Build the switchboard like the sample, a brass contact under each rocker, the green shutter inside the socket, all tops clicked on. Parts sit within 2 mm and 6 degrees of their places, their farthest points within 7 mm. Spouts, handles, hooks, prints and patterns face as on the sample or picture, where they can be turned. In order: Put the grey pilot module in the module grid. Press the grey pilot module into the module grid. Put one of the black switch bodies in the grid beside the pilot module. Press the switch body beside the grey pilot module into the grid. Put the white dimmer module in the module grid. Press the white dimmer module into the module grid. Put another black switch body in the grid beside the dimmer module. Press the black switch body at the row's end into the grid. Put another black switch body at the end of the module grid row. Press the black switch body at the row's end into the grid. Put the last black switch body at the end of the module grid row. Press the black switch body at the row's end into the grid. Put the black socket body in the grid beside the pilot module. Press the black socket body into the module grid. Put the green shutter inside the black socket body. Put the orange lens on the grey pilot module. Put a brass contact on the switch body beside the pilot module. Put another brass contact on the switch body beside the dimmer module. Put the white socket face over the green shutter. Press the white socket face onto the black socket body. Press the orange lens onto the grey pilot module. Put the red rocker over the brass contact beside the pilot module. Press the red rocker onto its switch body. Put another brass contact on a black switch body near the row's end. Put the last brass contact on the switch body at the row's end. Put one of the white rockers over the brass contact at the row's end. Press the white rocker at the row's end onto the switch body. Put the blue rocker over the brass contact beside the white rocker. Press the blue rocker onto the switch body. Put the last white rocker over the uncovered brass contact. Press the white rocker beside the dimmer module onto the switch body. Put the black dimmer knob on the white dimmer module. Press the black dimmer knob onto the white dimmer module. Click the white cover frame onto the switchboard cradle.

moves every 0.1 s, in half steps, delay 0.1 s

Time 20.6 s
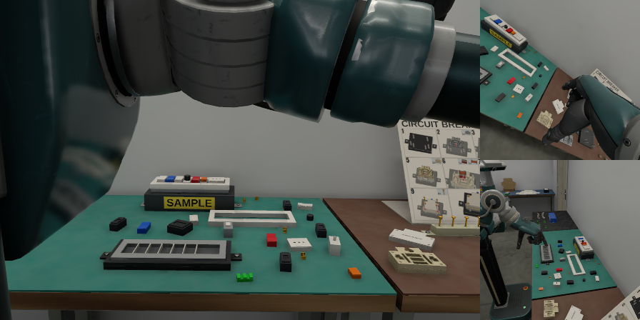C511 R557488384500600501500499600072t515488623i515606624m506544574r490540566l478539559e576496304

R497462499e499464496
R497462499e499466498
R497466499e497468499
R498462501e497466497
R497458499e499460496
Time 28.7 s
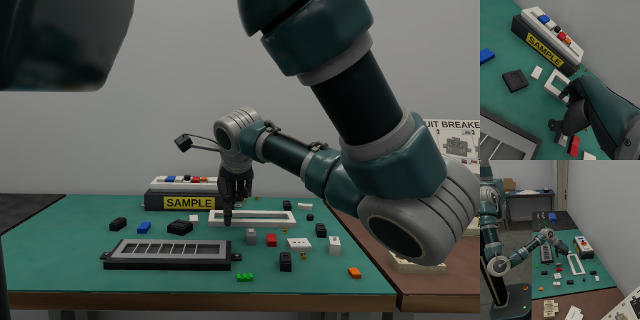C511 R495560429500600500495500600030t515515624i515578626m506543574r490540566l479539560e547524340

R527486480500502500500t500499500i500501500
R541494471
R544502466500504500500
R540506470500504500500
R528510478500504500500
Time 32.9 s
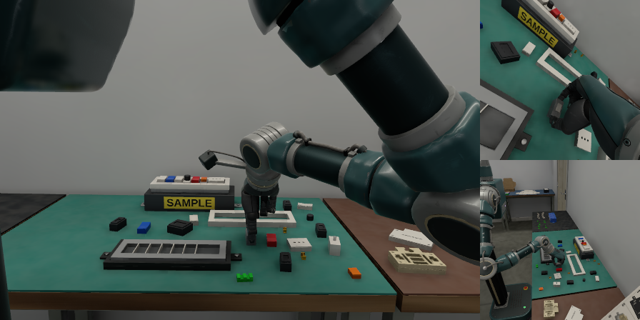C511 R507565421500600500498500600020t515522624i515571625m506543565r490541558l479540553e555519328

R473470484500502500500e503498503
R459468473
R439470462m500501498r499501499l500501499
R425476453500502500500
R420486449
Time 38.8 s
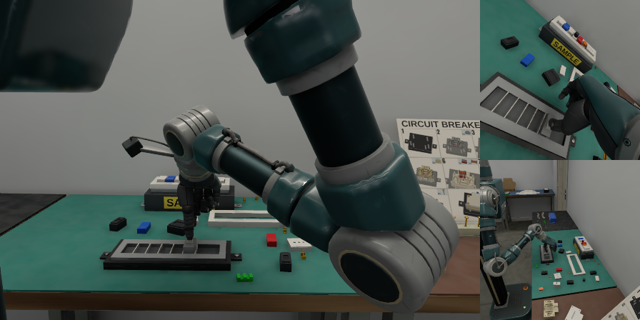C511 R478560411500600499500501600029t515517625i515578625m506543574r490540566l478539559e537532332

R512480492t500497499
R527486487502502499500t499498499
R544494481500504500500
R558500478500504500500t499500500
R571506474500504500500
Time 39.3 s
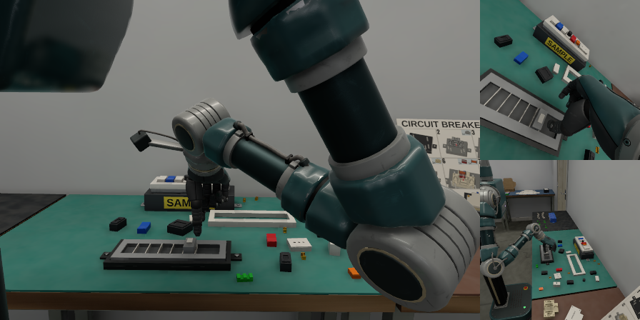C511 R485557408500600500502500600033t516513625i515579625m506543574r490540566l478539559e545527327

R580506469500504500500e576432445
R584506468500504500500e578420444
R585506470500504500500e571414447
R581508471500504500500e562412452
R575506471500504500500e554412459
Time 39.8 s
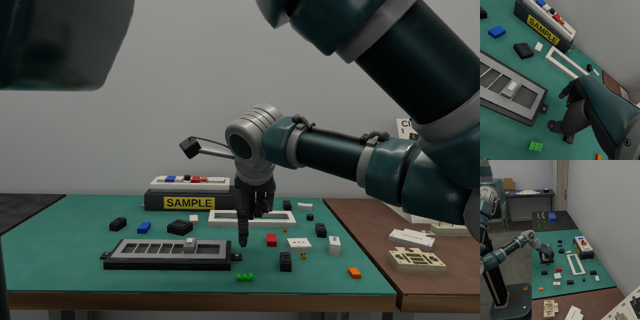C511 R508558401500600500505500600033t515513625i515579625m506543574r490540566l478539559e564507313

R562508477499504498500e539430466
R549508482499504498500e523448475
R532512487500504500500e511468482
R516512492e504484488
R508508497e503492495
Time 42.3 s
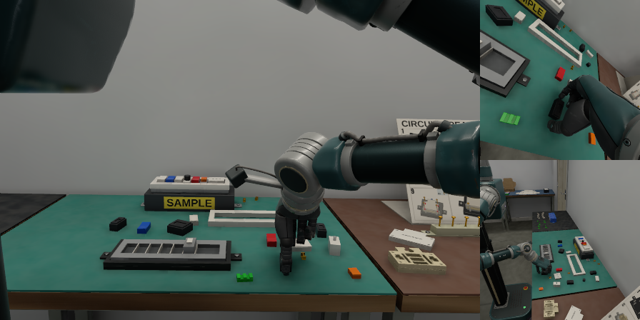C511 R522569396500600500510500600033t515513625i515579625m506543574r490540566l478539559e567500305

hold
R499504498
Rt500501499
Ri501501500
R499496498
R499490498
R497490499
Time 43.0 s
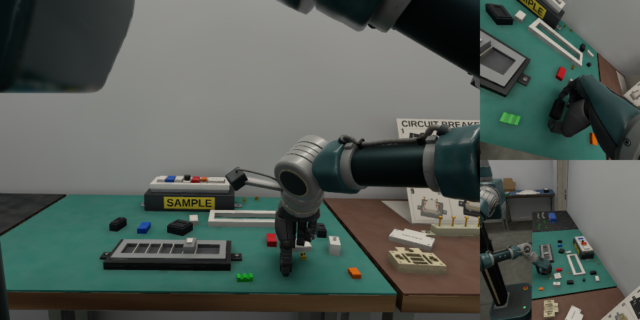C511 R522568396500600500510500600032t515514624i515580625m506543574r490540566l478539559e567499305

hold
hold
Rt500502500i500497500
Rt500505500i500495500
hold
Rt500504500i500496500
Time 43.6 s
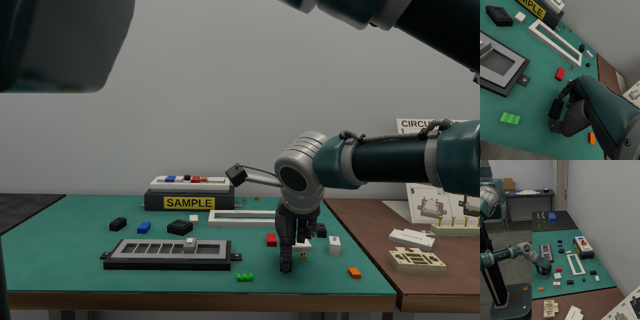C511 R522567396500600500510500600027t515517624i515577625m506543574r490540566l478539559e567499305

Rt500503500i500496500
Rt500503500i500496500
Ri500496500
Ri500497500
Rt500508499i500491498m500500498r500500498l501500499
Rt501515497i502485496m500500497r500500497l501500497
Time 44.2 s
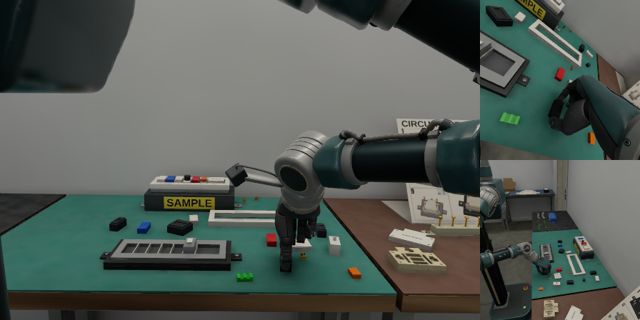C511 R522567396500600500510500600022t515521624i515572625m506543573r490540566l479539559e567499305

Rt501516496i502485496m500500497r500500497
Rt501518496i502484496m500500497r500500497l501500498
Rm500500497r500500497l501500498
Rm500500497r500500497l500500498
Rm500500497r500500497l500500498
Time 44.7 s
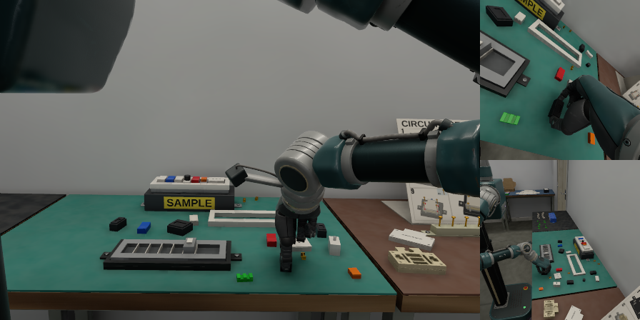C511 R522567396500600500510500600020t515521624i515571625m507543568r490540561l479540555e567499305

R498498501
R492488501m500500497r500501497l500501498
R482478502
R461476504500498500500
R439478508500496500500m500501498r499501499l500501499
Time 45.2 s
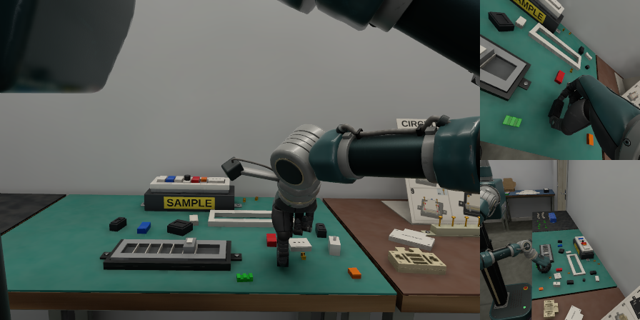C511 R518564396500600500509500600020t515521624i515571625m507543564r490541557l479541552e567501307

R417476511500496500500
R401474514500496500500
R391474515500494500500m500501500r500501499
R391476515500494500500
R395480514502494499500e424570555
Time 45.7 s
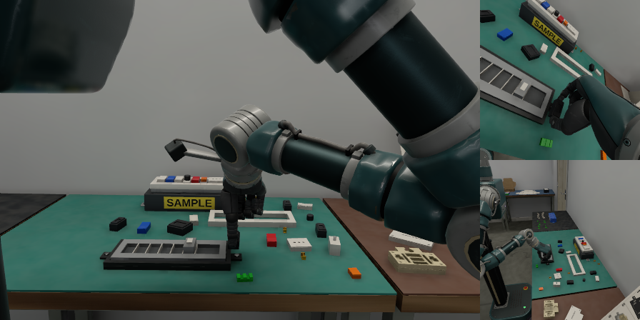C511 R493557400500600500505500600021t515521624i515571625m507545563r490542556l478541551e550523318

R403488512e424558551
R419502510500496500500
R437514506500494500500
R459518503
R475516502501498502500
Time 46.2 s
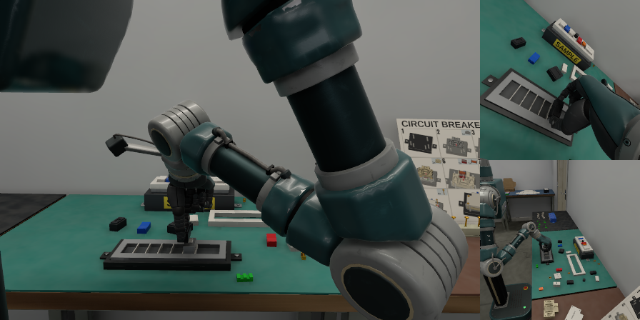C511 R473559403501600501501499600021t515521624i515571625m507545563r490542556l478541551e535534327

R487510500501498502500
hold
hold
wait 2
R499504498
R499510498
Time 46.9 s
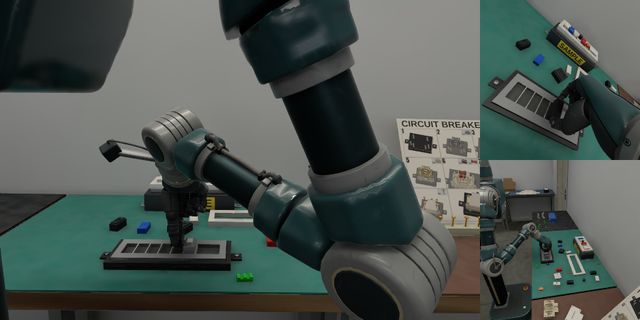C511 R472560403500600501500499600021t515521624i515571625m507545563r490542556l478541551e534534327

R499512498
R499510498
hold
hold
hold
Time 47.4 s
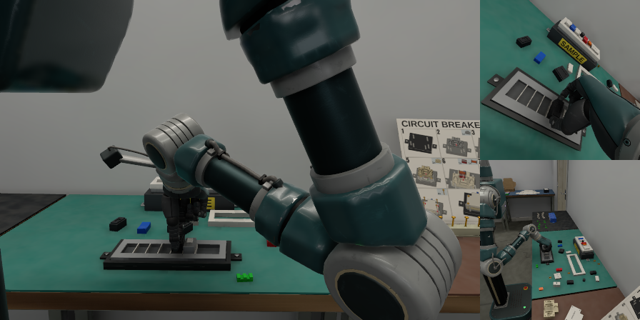C511 R472562403500600501500499600021t515521624i515571625m507545563r490542556l478541551e534534326

R497500497500498500500
hold
R499502496
R499504498
R497506499
R497508499
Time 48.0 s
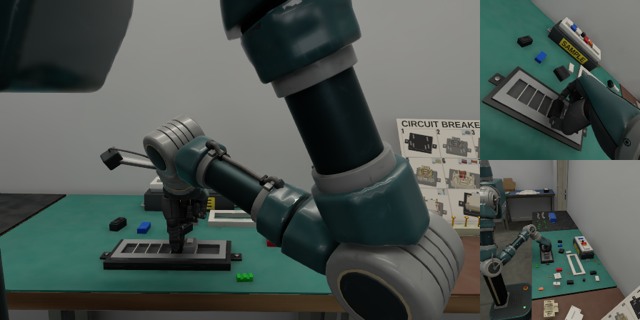C511 R472563403500600501499499600021t515521624i515571625m507545563r490542556l478541551e535534325

R497508499
R499510498
R499510498
hold
hold
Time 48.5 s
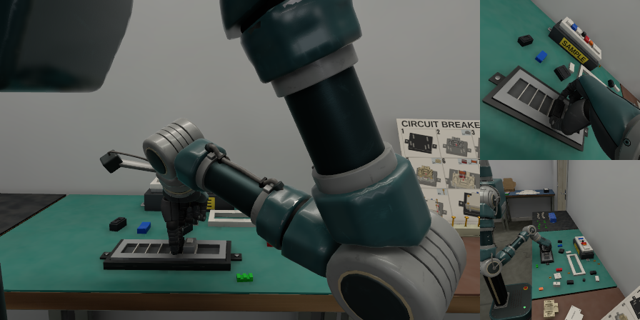C511 R472564403499600501499499600021t515521624i515570625m507545563r490542556l478541551e535534325

hold
R497502499t501513498i501489498
Rt500504499i500496499
R498500501t500499500i500501500
R499498498t500499500
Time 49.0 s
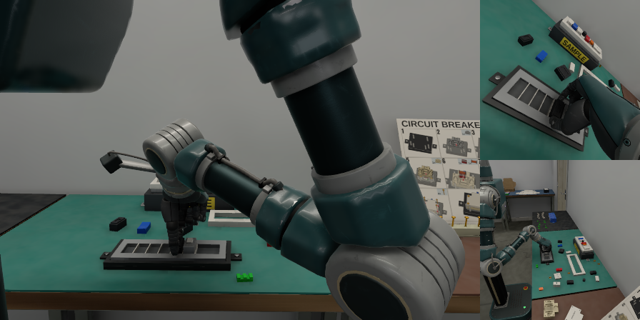C511 R472564403499600501499499600023t515520624i515572625m507545563r490542556l478541551e534534325

R499490498t500499500i500502500
R497482499t500498500i500502500
R497474499t500496500i500503500
R499470503t500497500i500503500m500499503r500499502l500499502
R498478520i500503500m500499507r500497503l500499504
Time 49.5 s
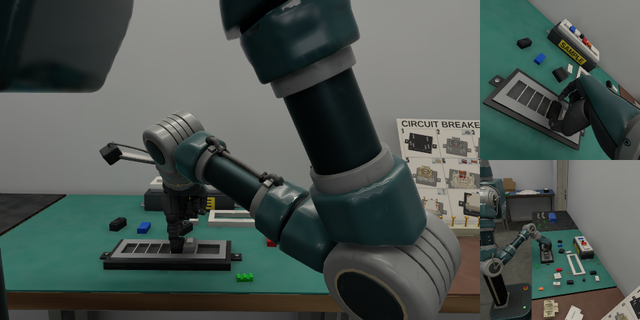C511 R472559403499600501499499600029t515516624i515575625m507545564r490542557l478541552e534534327

R498492532m500498507r500499506l500499503
R498504524499502498500m500500506r500500504l501498503
R498508507i500501500m500500504r500500503l501498503
R499514498m500500503r500500502l501499503
R499522496r500500502
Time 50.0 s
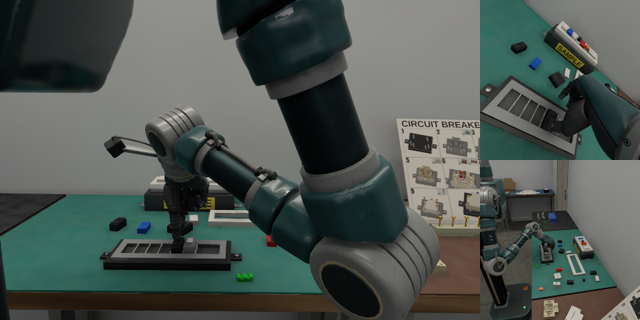C511 R472560408500600500500500600029t515516624i515578625m507543573r490540563l479538557e532535330

R497530497r500500502l500500502e508496493
R499528498r500500502
R499518498497500499500r500500502
R500504500t502500501
R500490506
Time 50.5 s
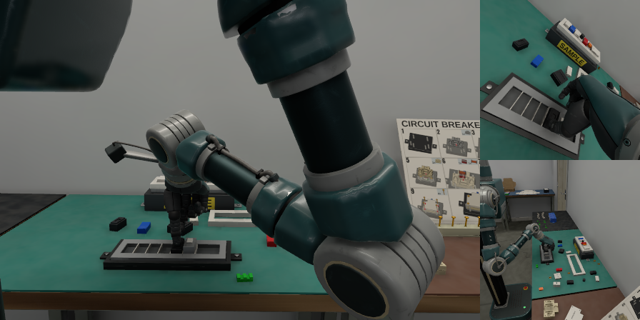C511 R472562408500600498500502600030t514516624i515578625m507543574r490540566l478538559e533535331

R499480515t501500502
R496482527t500500501
R496496533
R498512524t500500499
R498524507
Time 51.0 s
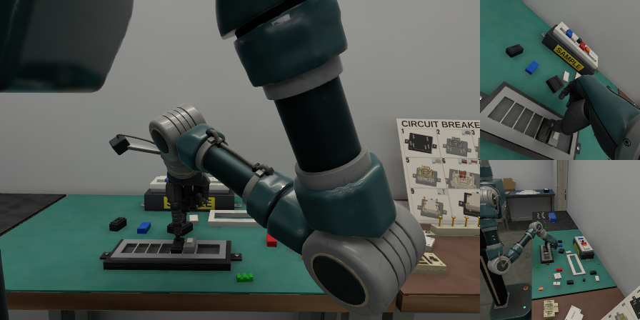C511 R472560414500600499500501600030t515515625i515578625m507543574r490540566l478538559e531535336

R499530498
R501532496
R501534496
hold
Rt500499502
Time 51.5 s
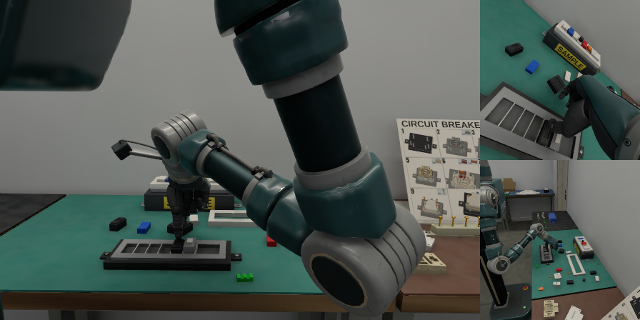C511 R472562415499600499500501600029t515516623i515578625m507543574r490540566l478538559e531535336

hold
R501530496
R501520496
R501506496
R499494496
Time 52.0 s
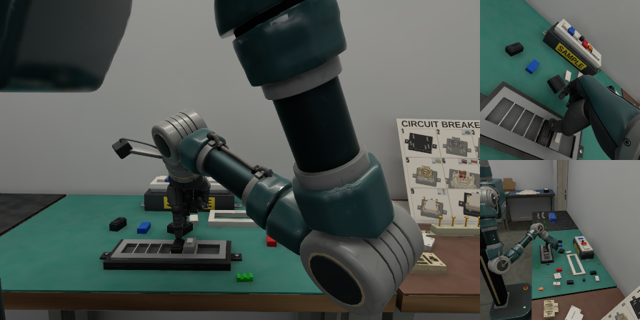C511 R472562414500600498500502600029t515517625i515578625m507543574r490540566l478538559e531535336

R501482496t500496501i500502501
R513474496t500497500
R532476496504504499500t500499499i500501500
R554484497502506499500
R571490497500506500500e559468476
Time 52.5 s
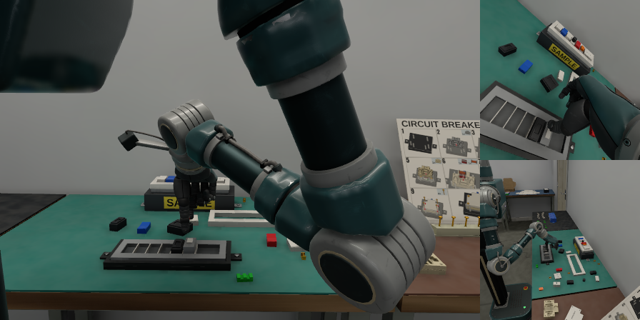C511 R479557414500600500502500600032t515514624i515579625m507543574r490540566l478538559e535533334

R587496496500506500500e573456467
R599498494500506500500
R604500495500506500500
R604500495500508500500
R604500495500508500500
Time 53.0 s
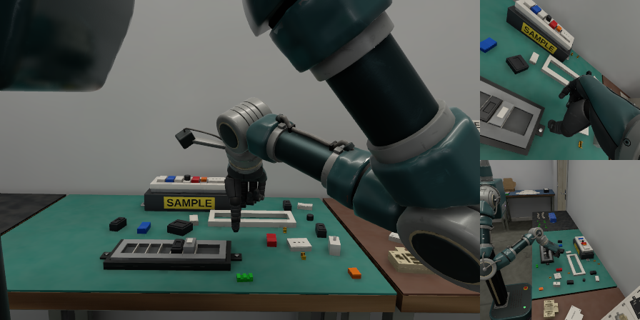C511 R506556413500600500508500600033t515514624i515580625m507543574r490540566l478538559e555519323

R604500495500506500500
R604500495501506497500
R602500495501508497500
R598500497500508500500
R594502496500506500500
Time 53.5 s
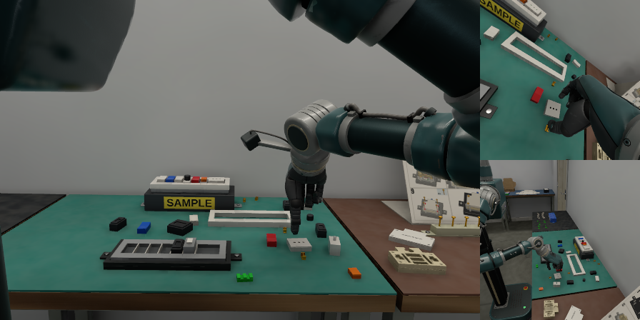C511 R534556412500600500515500599033t515514624i515580625m507543574r490540566l478538559e568501313

R579504497499506498500
R560504497499508498500
R539508497
R522512497500504500500
hold
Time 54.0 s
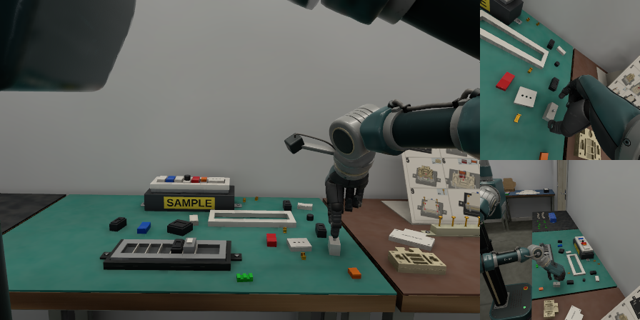C511 R549558412500600500519500598033t515514624i515580625m507543574r490540566l478538559e570495310

R501502497
hold
R497500499
R497502499
R497510499
R496520499e499506503
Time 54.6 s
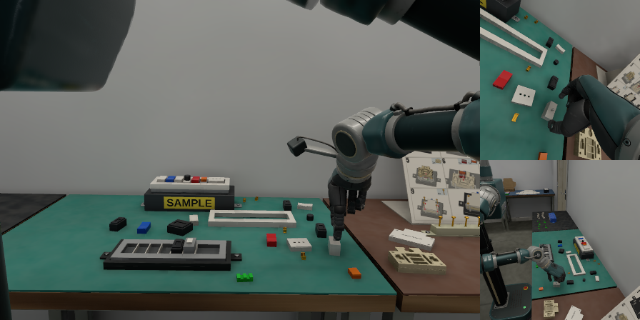C511 R550560411500600500520500598033t515514624i515580625m507543574r490540566l478538559e570496310

R496530499
R498532501
R498528501
R497522499
R497516499
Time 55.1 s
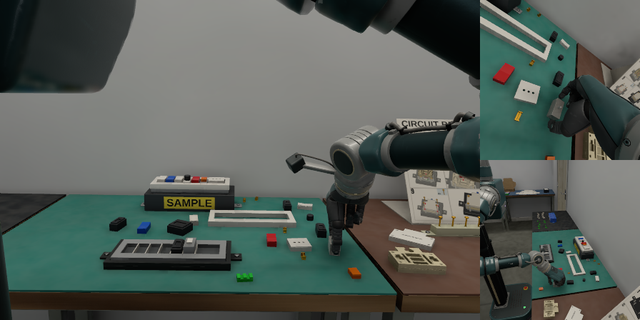C511 R549567412500600500520500598033t515514624i515580625m507543574r490540566l478538559e568500310

R497512499
R499506498
hold
hold
hold
R499492498
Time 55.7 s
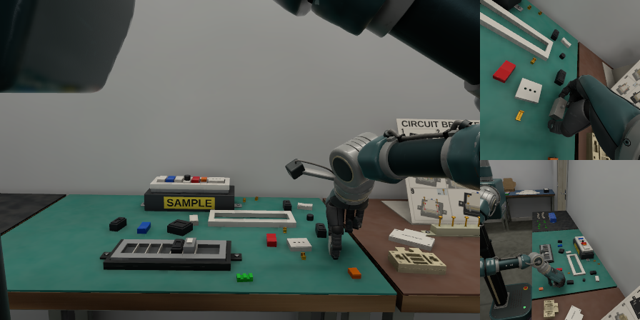C511 R549569412500600500520500598032t515514624i515579625m507543574r490540566l478538559e567501310

R497484499t500503500i500498500
R497484499t500505500i500495500
Rt500505500
Rt500504500i500496500
Rt500504500i500496500
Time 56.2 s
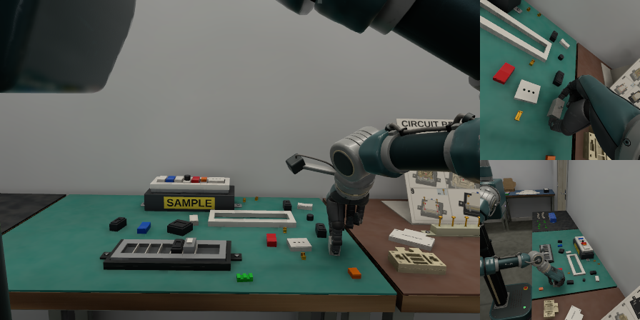C511 R549566411500600500520500598025t515519624i515575625m507543574r490540566l478538559e568499310

Rt500504500i500496500
Rt500504500i500496500
hold
Rt500509498i501490498m500500498r500500497l501501498
Rt501516496i502484496m500500497
Rt501516496i502484496m500500497r500500497l501501497
Rt501517496i502483496m500500497r500500497
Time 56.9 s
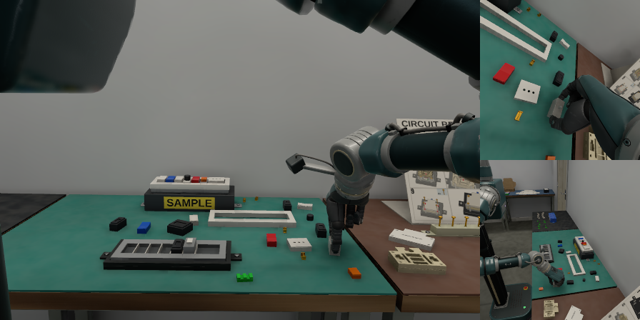C511 R549566412500600500520500598020t515522624i515571625m507543571r490540564l479539557e568499310

Rm500500497r500500497l501500498
Rm500500497r500500497l500500498
Rm500500497r500500497l500500498
R497496499
R493488498m500500497r500501497l500501498
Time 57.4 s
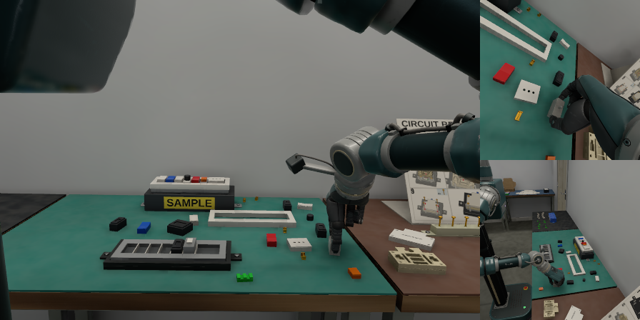C511 R549566412500600500520500598020t515522624i515571625m507543567r490540559l479540554e568499310

R484478497502498499500
R465474495502496499500
R442474492499496498500m500501498r500501499l500501499
R419478491498494501500
R404482490500494500500
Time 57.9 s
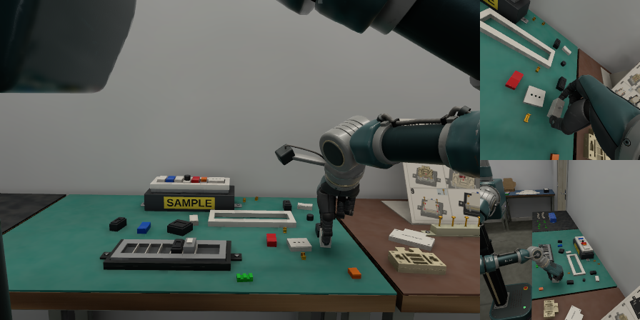C511 R540561411500600500517500598020t515522624i515571625m507544563r490542557l478541552e567502311

R396486486500494500500m500501500r499501499
R392488487500494500500
R392488487500492500500
R392488487500492500500e459552529
R394488487501494502500
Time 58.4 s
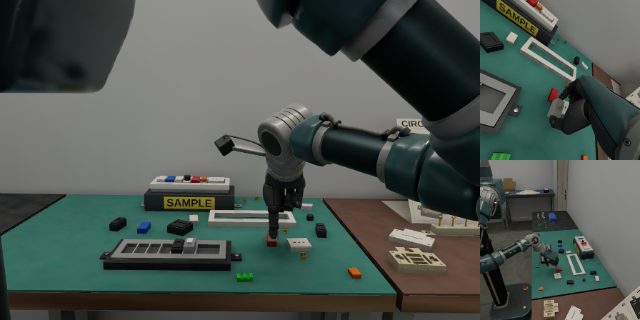C511 R512557408501600500511500599021t515522624i515571625m507545563r490542556l478542551e557516317

R394488487501494502500
R392488486500494500500
R392490487500494500500
R397496488500494500500
R405502487498492501500
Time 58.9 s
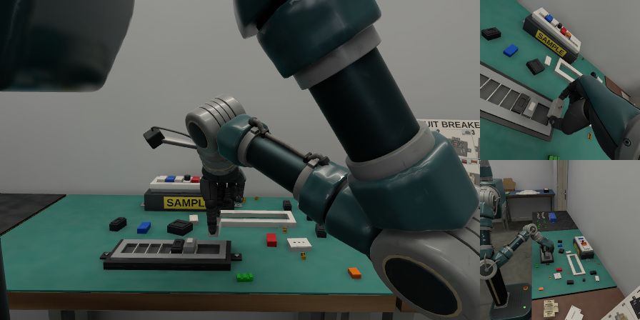C511 R484555405500600501506499600021t515522624i515571625m507545563r490542556l478542551e538532325

R420510489500492500500e449526519
R440518491500494500500e466516511
R462520494500496500500
R477514495
R489508497501498502500
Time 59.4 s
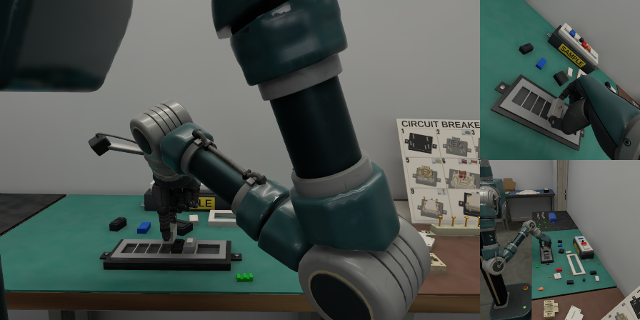C511 R467558403500600500501500600021t515522624i515571625m507545563r490542556l478542551e528537328

hold
hold
hold
hold
R497504499
R497510497
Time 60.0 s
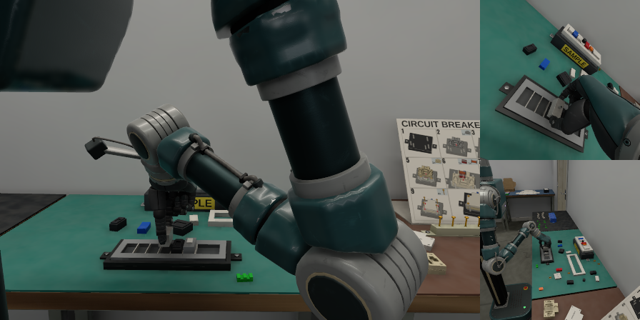C511 R466559403499600500500500600021t515522624i515571625m507545563r490542556l478542551e528537328

R497512497499500498500
R499510498
hold
hold
hold
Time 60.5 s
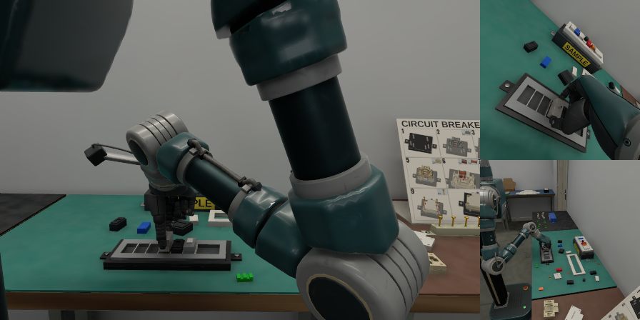C511 R467562403500600500500500600021t515522624i515571625m507545563r490542556l478542551e528537327

hold
R497502497
R495504497
R497506499
R497508499
R499510498
R497510499
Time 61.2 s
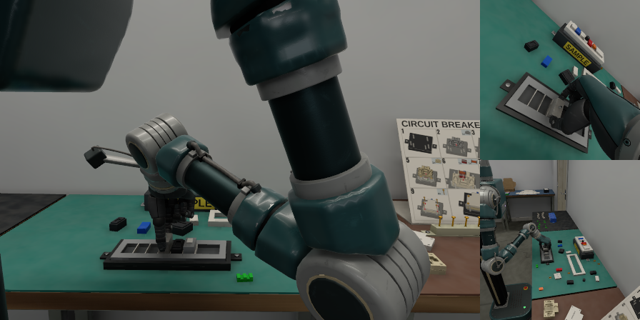C511 R466563402500600500500500600021t515522624i515571625m507545563r490542556l478542551e528537326

R497508499
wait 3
R499504498t500509499i501491499
R497502499t500499500i500499500
R497500499i500501500
R497498499t500499500i500501500
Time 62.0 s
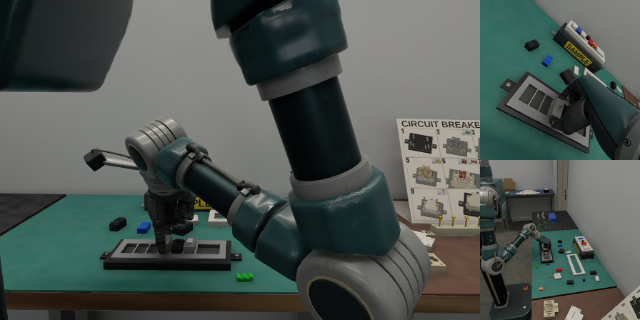C511 R466564402500600500500500600023t515520624i514573625m507545563r490542556l478542551e528537326

R499488498t500498500i500502500
R499476498t500497500i500502500
R497464499t500496500i500504500m500499504r500500503l500499502
R496460501m500499506r500499504l501497503
R497474518i501502500m500500506r501497504l501498505
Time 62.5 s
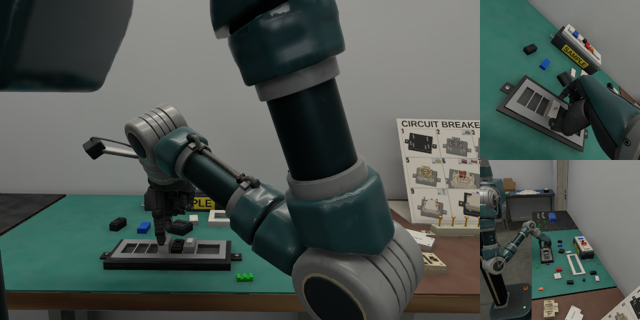C511 R466557402500600500500500600029t515516624i514577625m507544567r490542559l478540553e527537329

R501492534i501501500m500500506r500499505l500499503
R501510523m500499505r500499504l500500502
R499520504r500500504l500500502
R498526494r500500502l501500502
R498528494m500500501r500500502e511496490
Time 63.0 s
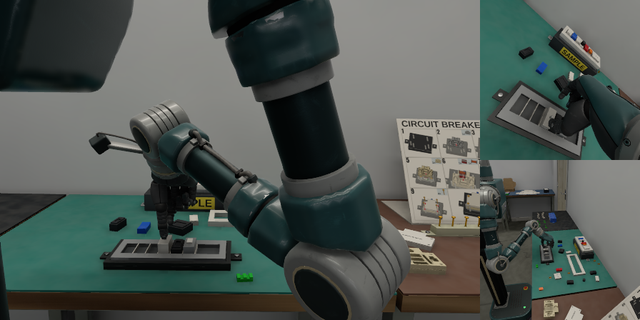C511 R466559407500600500500500600030t515516624i515578625m507543573r490540565l478539558e526538331

R497530499l501500502
R498530501
R499518498l500500501
R501504497t503502501
R501484502
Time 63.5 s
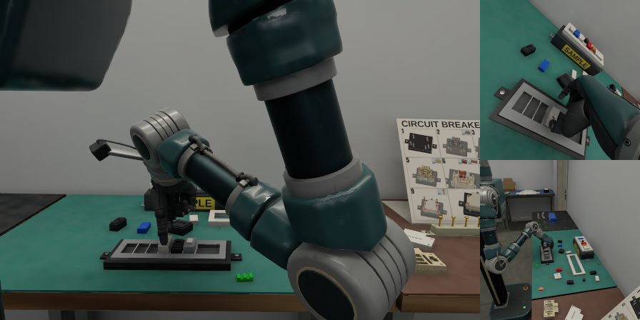C511 R466561407500600498500502600030t514515624i515578625m507543574r490540566l479539560e527537331

R498470507
R497472522
R497488535t499500500
R498504530
R499516517
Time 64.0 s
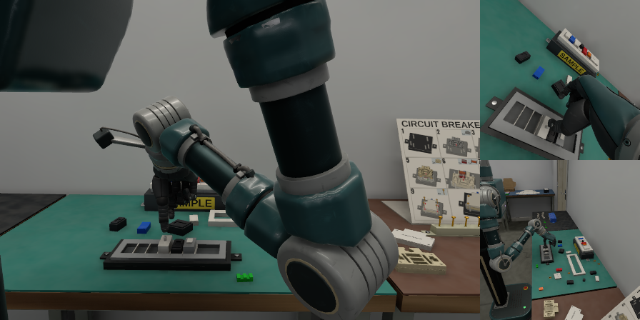C511 R466557413500600499500501600030t515516625i515578625m507543574r490540566l479539560e524538336

R500524506
R500528500
R497530497
R499534496t500499500
R499536496
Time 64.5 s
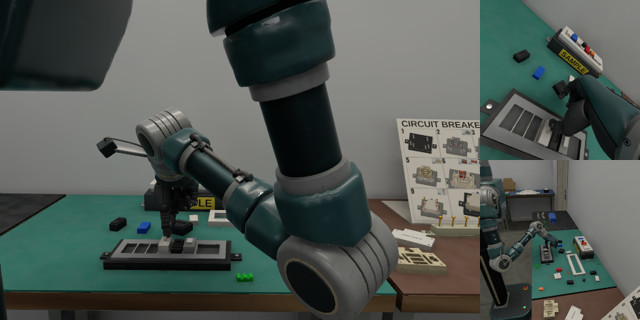C511 R466561414499600500500500600029t514516624i515578625m507543574r490540566l479539560e524537336

R501536496t502499501
hold
Rt503498502
R501532496
R501520496
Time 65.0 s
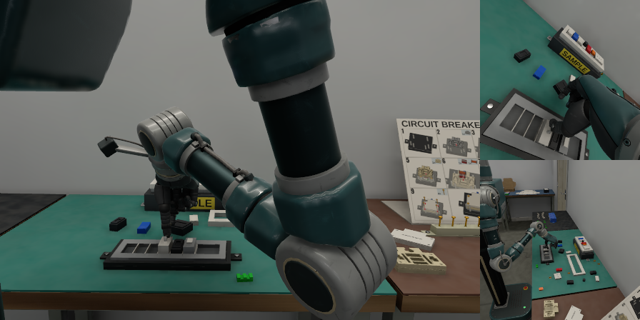C511 R466561414499600498500502600029t514516624i515578625m507543574r490540566l479539560e524538336

R501506496
R499494496t503497501e508498497
R495482497t502495501i500502500e504496505
R485474505506504498500t500496500
R472478516504506499500t499499499
